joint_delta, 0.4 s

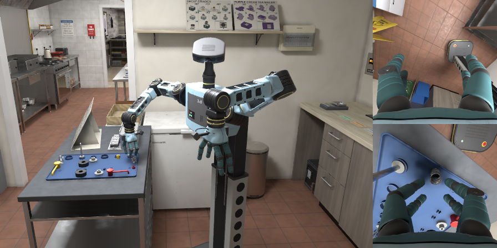R joints 50 91 -79 119 75 -65 -65, 338 -392 72, 0 0 -100, -12 99 0, 36, tips 19 -26 131, 19 26 131, -19 26 131, -19 -26 131. L joints 20 129 -21 106 -54 84 -90, 345 479 367, 0 0 -100, 0 -100 0, 112, tips 19 66 131, 19 -66 131, -19 -66 131, -19 66 131. Torso joints 833. Base. Camera 912 1260 820, -48 -82 -31, -87 50 1

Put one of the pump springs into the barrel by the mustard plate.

R479477485476475530508501t500500500i500500500m500500500r500500500 L501500499500500500500500 B500500500
